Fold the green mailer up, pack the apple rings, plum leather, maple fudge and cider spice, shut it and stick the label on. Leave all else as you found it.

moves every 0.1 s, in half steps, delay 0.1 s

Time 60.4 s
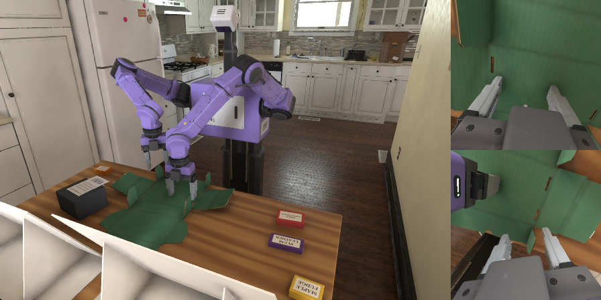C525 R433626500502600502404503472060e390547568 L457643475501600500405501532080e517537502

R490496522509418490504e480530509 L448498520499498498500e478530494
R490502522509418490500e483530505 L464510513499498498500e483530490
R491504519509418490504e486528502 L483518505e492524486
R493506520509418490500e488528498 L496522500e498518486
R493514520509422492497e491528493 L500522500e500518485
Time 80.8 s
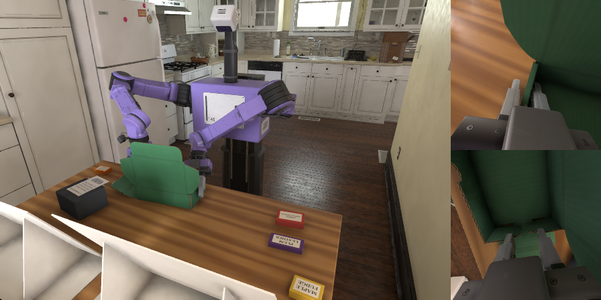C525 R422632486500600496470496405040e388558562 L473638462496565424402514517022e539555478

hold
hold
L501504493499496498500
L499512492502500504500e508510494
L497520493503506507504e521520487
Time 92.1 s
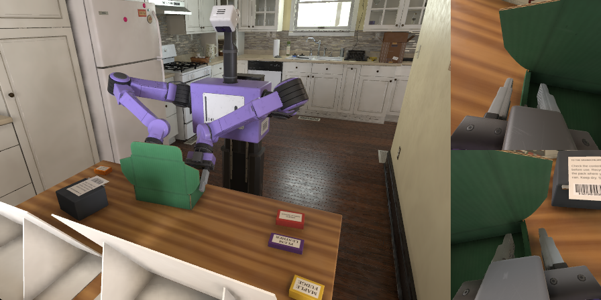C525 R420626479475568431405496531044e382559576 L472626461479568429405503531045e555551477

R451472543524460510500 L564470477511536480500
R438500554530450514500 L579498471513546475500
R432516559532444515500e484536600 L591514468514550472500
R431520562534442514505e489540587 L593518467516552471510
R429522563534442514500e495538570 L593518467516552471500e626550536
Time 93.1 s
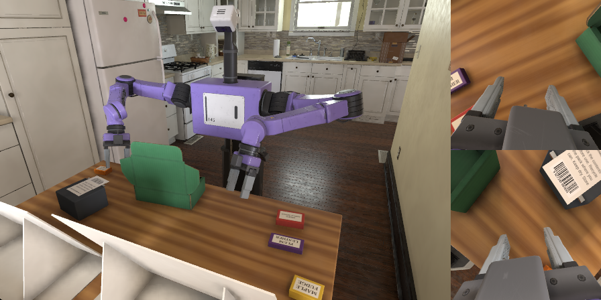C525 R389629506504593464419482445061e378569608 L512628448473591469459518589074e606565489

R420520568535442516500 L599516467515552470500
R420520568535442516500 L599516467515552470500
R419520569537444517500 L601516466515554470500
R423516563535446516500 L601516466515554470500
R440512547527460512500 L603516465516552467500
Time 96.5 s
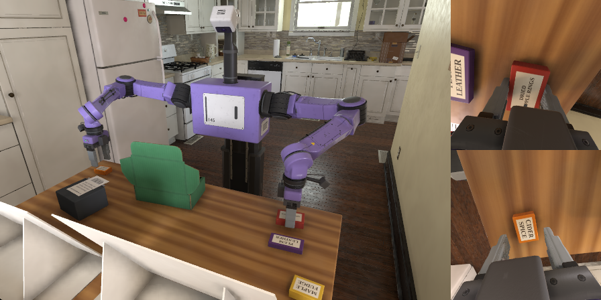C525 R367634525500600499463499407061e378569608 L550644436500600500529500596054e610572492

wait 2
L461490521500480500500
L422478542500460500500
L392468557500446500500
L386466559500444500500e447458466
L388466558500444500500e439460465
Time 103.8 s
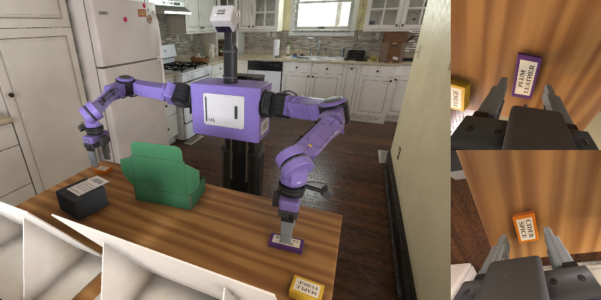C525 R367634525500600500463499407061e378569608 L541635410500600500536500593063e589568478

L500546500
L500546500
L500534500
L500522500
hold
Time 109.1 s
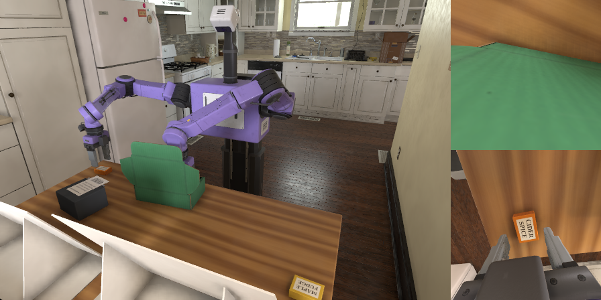C525 R367634525500600500463499407061e378569608 L459638473500600500405500530053e534547484

hold
L501492502
L502454499e516484502
L509416496498502501500e529466507
L535406481489504505500e560450509
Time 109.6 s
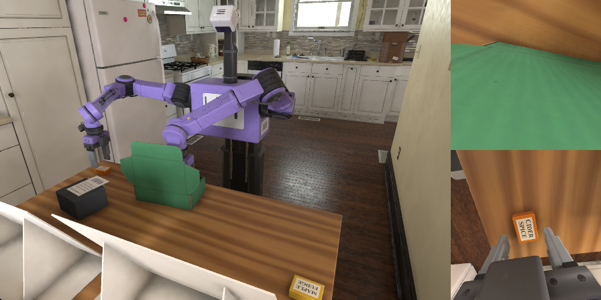C525 R367634525500600500463500407061e378569608 L459631472500600500405500531053e536544484

L566428466478508509512e586446509
L591466448471510512500e608456504
L605494440467512514512e617470505
L611512438465512515500e622482505
L609514441463512516512e623494509
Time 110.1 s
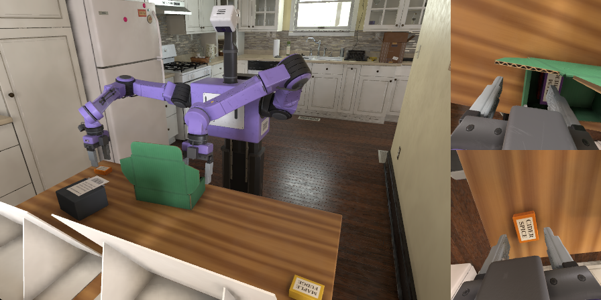C525 R367634525500600500464500407061e378569608 L479623461489597478408499538077e560535486

L608514441463512516500e625506512
L608514441463512516500e626520516
L602512433466512512500e622536516
L595512423472510510500e613550515
L582510407e587554511
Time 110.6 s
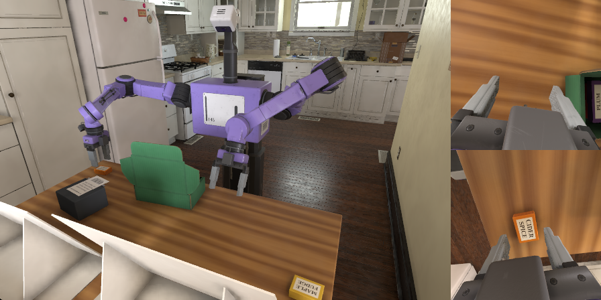C525 R367634525500600500463499407061e378569608 L502626447475586455412499547089e589541489

L571510396
L561508387
L558508386
L558508386498498501500
L558508386e505532487
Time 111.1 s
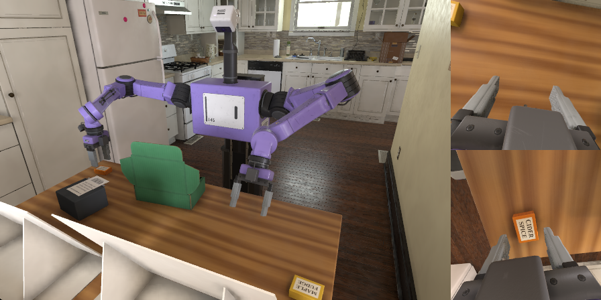C525 R367634525500600500463499407061e378569608 L517629422474584453412500548089e598550489

L558508386e499532483
L556508387e491532478
L556508387e483530475
L556508385e475532472
L556506385e467536468
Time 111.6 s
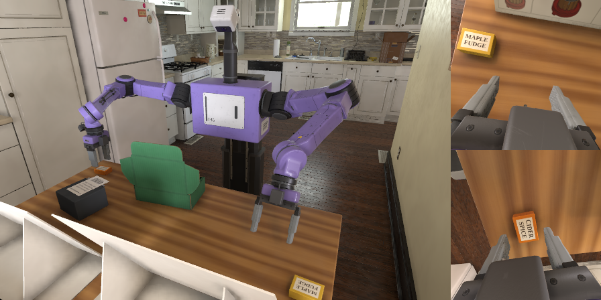C525 R367634525500600500463499407061e378569608 L531631396474584452412500547089e595557484

L556508387e459542465
L555508388e452550464
L552506391
L538504416
L523504447
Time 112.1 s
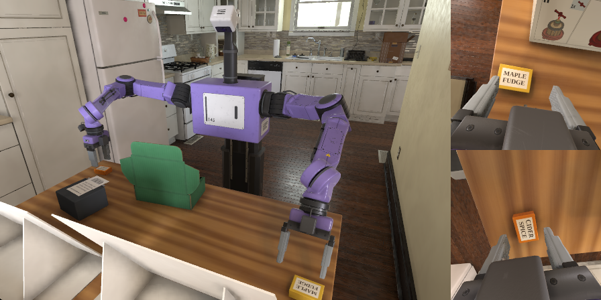C525 R367634525499600500463499407061e378569608 L543632372474584453412500548089e584568476

L510502476
hold
hold
hold
hold
L498516501
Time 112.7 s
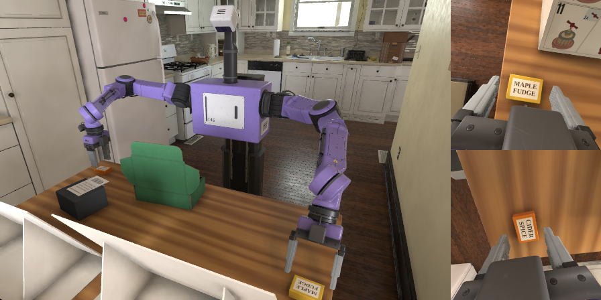C525 R367634525500600500463499407061e378569608 L545633369474584452412500547089e581570475

L498532501499502498500
L499544503
L499544503
L499534503
L499522503
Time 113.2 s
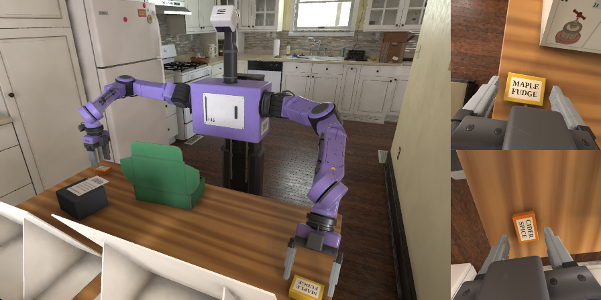C525 R367634525500600500463500407061e378569608 L544640369474584452412501548089e581573474

L500508500
hold
hold
L500500500500500500477
hold
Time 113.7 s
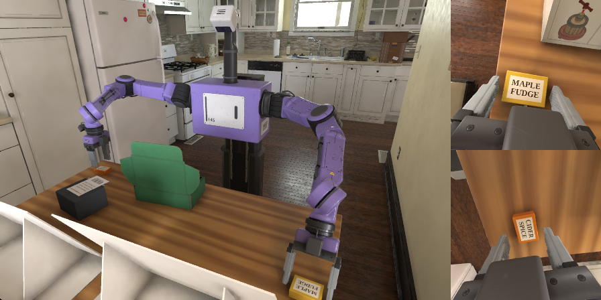C525 R367634525500600500463499407061e378569608 L544642369474584452412501548087e580574474

hold
hold
hold
hold
L480492539
L460486580500498500500
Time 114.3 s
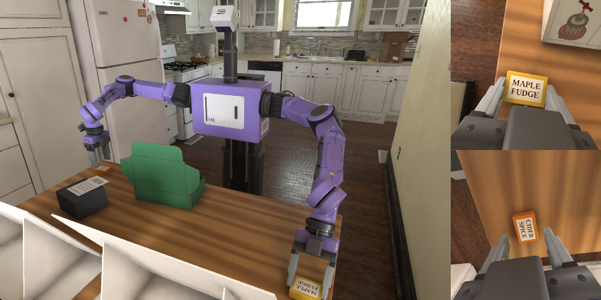C525 R367634525500600500463500407061e378569608 L543642371474584452412501548068e582573474

L445480612501496502500e563426536
L442478620e551432537
L441478618501496502500e536438535
L440480615502496499500e522440532
L442482614502496499500
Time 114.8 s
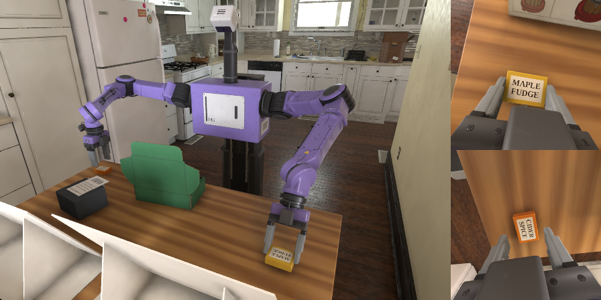C525 R367634525500600500463500407061e378569608 L531638396476584451411501545068e592557482

L443480616502496499500
L443480616500496500500
L443480616500496500500e496456521
L443480616500496500500e490462517
L442480614503496501500e485462515
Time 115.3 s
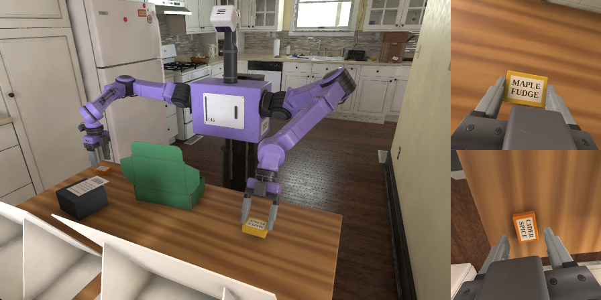C525 R367634525500600500463500407061e378569608 L517633422477584450409501542068e592546488

L442480614502496499500e472458512
L439480613502496499500
L430478606500496500500
L419478597500496500500
L406478581500496500500e405458501
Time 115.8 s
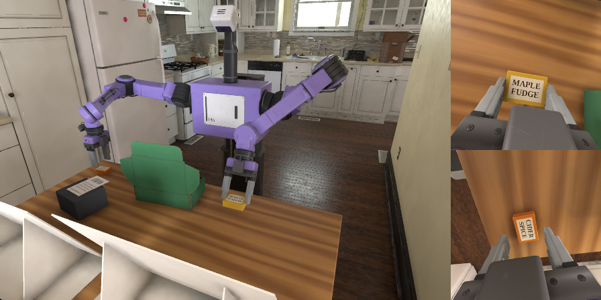C525 R367634525499600500463500407061e378569608 L502629447479584450408501539068e581535490

L396478568500496500500e394466501
L388478558501496502500e389472506
L387476557501496502500e388476513
L387476557e390484518
L387476557500496500500e395490523
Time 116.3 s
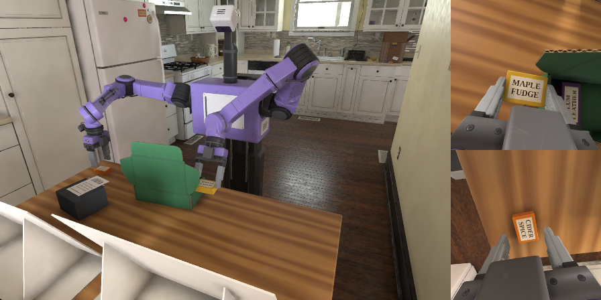C525 R367634525499600500463500407061e378569608 L477623461481584449407501535068e556528492

L387476556500496500500e396496527
L387476557e400502530
L387476557501496502500e405508532
L389480556501496502500e406516533
L396502551e407526533
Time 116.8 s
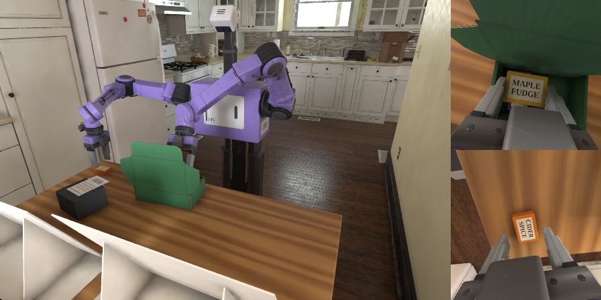C525 R367634525499600500463500407061e378569608 L451618473483584448405501532068e532529499

L410524545500498500500e414534528
L444538528
L475534513
L496520500
hold
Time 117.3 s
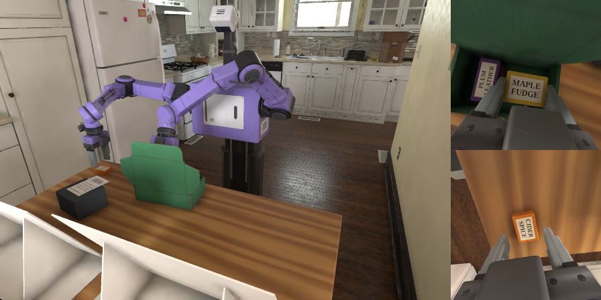C525 R367634525500600500463500407061e378569608 L439624480484584448405501531068e519535503

L504502498
hold
hold
R500518500 L500528496501500502500
R502536499 L500558494
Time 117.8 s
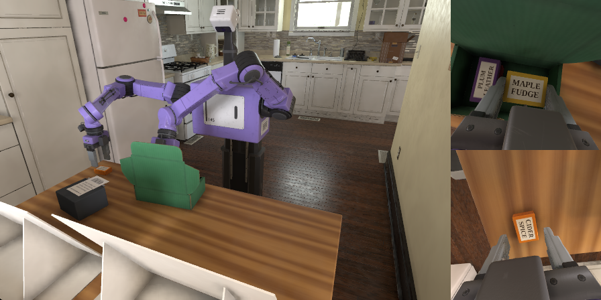C525 R367635525500600500463499407061e378569608 L439626479484584448405501531068e519535502

R502548499 L500580494e471536493
R500548500 L498580494e471540493
R500538500 L499560498e482534488
R500522500 L502534499499500503500e493524488
L502512499e500512489
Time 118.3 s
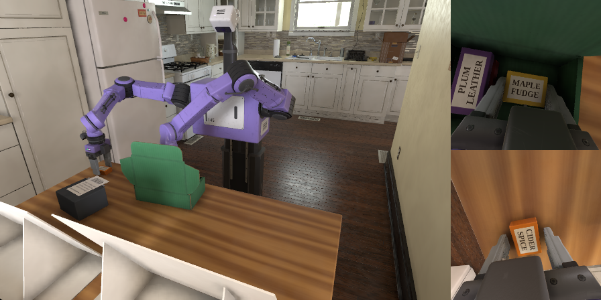C525 R367644525500600500463500407061e377570606 L439641478483584448405500531068e514543500

hold
hold
R500502500500500500477
hold
R502500499
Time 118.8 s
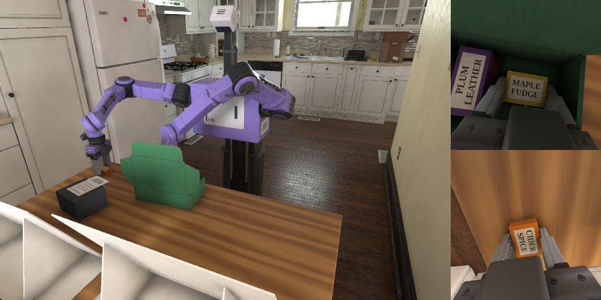C525 R367644525500600500464499407041e377570606 L439641478483584448405500531068e514543500

hold
hold
hold
L500500500
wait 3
R534486479500498500500 L500500500500500500510
R571472457 L502494499
R596462440 L504458498
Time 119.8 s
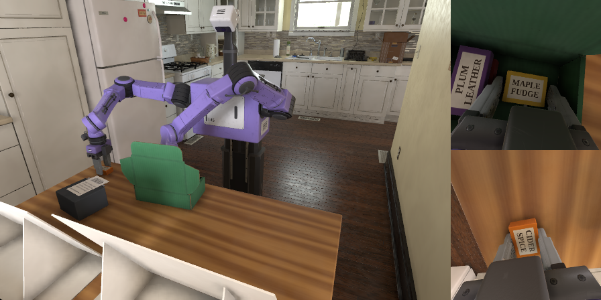C525 R372642522500600500464500407041e377568603 L439641478483584448405500531078e514543500

R602460437500498500500 L513420495e540458496
R602460439 L535406485504500498500e566448487
R601462440499498498500 L563418475507500497500e585452475
R600464438499498498500 L588448463509500496500e599460467
R600466438 L603470456511500495474e605472462
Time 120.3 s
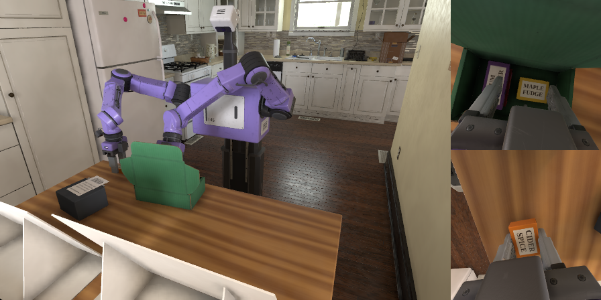C525 R395634508500600500465500406041e380557587 L448624474483585451405499531078e529533496

R601468436500496500500 L612486452511500495500e610482462
R602468437 L614490452511500495465e614490467
R602470437 L615490453511500495500e616496472
R600470438499498498500 L615490453511500495475e619504478
R599470436 L615490453511498495500e619512484
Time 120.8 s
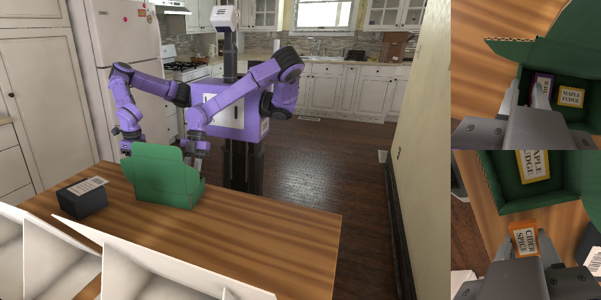C525 R418626493499600500467500406041e389548568 L474621464485590458405499532000e555531489

R599472436 L614492452513498495500e620518491
R597484437500498500500 L614490452513498495500e617524498
R590498445 L609490454511500495500e610528503
R559514464 L585494466509500496500e583524506
R527520482497498499500 L554498479e550516505
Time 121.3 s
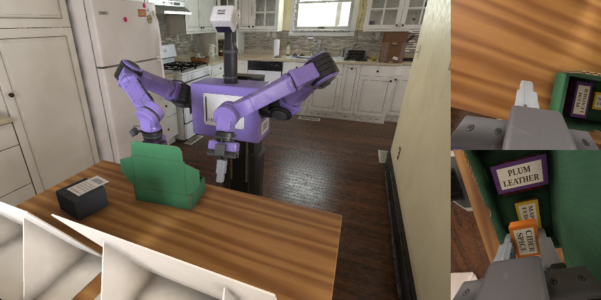C525 R439624480499600501469501405041e402546552 L498619454487593466405499531000e581536489

R503518497 L525500492e520508502
R494510502
hold
L502500499
hold
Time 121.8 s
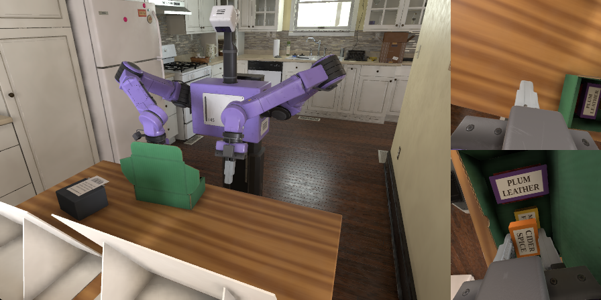C525 R440626480500600500469500405041e402547551 L501619453489594467405499531000e584537489

hold
hold
hold
R497500499 L498498501
hold
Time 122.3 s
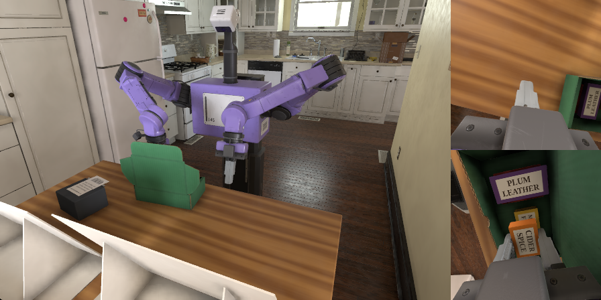C525 R439626480500600500469500405041e402547551 L501619453489594467405499531000e584537489

hold
hold
R499518503 L500500500
R501536502
R500550500e495526487
R499550498
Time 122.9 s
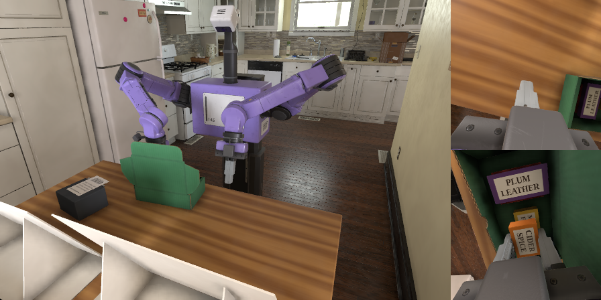C525 R439630480500600500469500405041e402549550 L501618453489594467405499531000e583537489

R500540500
R500526500
R501512502
hold
hold
